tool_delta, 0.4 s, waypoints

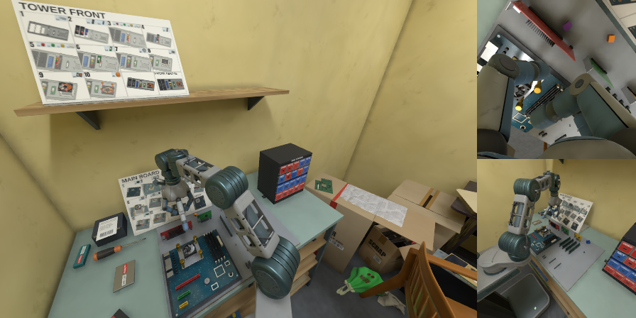R -266 556 527, 1 100 -1, 88 0 47, 29, tips 0 -24 157, -24 0 117, 0 24 157, -127 0 136. Base. Camera 738, 0 48 88, 100 0 0

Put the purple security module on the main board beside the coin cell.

R558490531500502496501t500500500i500500487m500501501r500500500 B500500500
